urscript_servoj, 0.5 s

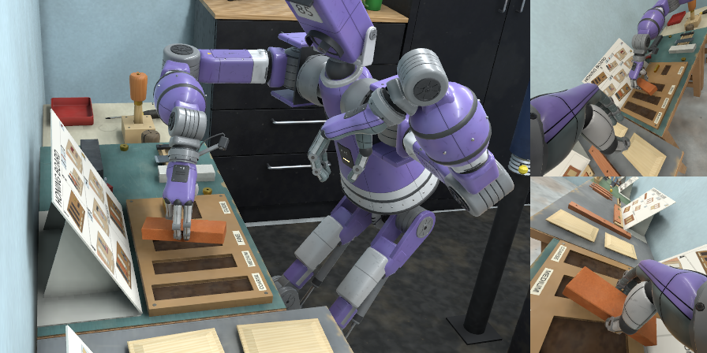R joints 123 24 -98 95 77 -48 25, 542 65 84, -2 1 -100, 61 79 0, 44, tips 16 17 124, 24 76 125, 6 76 126, -10 42 57. L joints 112 75 -32 92 109 -106 -23, 422 382 341, 0 0 -100, -65 76 0, 30, tips 15 -24 124, 21 -69 126, 4 -69 125, -12 -70 122. Torso joints 366. Base. Camera 1130 1121 834, -53 -71 -45, -83 56 9
servoj([2.1438, 0.4143, -1.7071, 1.6634, 1.3476, -0.8352, 0.4451]) # right
rq_move(138) # right
set_thumb([0.016, 0.017, 0.124]) # right
set_index([0.024, 0.076, 0.125]) # right
set_middle([0.006, 0.076, 0.126]) # right
set_ring([-0.010, 0.042, 0.057]) # right
servoj([1.9503, 1.3115, -0.5549, 1.6010, 1.9105, -1.8579, -0.4011]) # left
rq_move(175) # left
set_thumb([0.015, -0.024, 0.124]) # left
set_index([0.021, -0.069, 0.126]) # left
set_middle([0.004, -0.069, 0.125]) # left
set_ring([-0.012, -0.070, 0.122]) # left
set_torso([0.366])
set_base([0.000, 0.000, 0.0000])

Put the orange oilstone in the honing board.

servoj([2.0350, 0.2542, -1.6245, 1.3995, 1.6273, -0.8503, -0.1359]) # right
rq_move(178) # right
set_thumb([0.017, 0.046, 0.116]) # right
set_index([0.022, 0.062, 0.122]) # right
set_middle([0.006, 0.060, 0.121]) # right
set_ring([-0.010, 0.043, 0.056]) # right
servoj([1.9493, 1.3134, -0.5543, 1.6036, 1.9125, -1.8566, -0.3999]) # left
set_base([0.000, 0.000, 0.0001])
